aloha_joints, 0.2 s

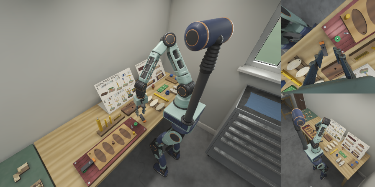R joints 11 34 67 134 -50 43 -64, 260 246 119, 1 0 -100, 37 93 0, 43. Torso joints 434. Base. Camera -223 780 942, 51 -56 -65, -74 -67 0
[0.184, 0.591, 1.174, 2.343, -0.875, 0.753, -1.126, 0.32, 0.434, 0.000, 0.000, 0.000]

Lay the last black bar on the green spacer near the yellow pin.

[0.180, 0.593, 1.172, 2.341, -0.875, 0.755, -1.124, 0.32, 0.434, -0.001, -0.020, 0.000]
